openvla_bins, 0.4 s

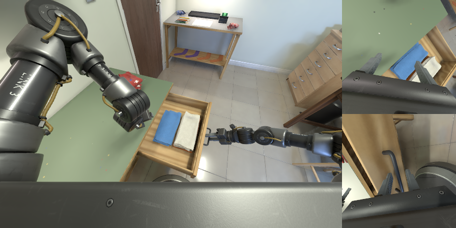R 246 151 740, -70 18 69, 63 62 47, 35. L -148 25 605, 0 5 100, 94 -34 1, 90. Base. Head 0 54. Camera 1383, 0 -58 -81

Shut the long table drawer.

127 127 128 128 128 128 1 128 128 128 128 128 128 209 128 128 128 128 128
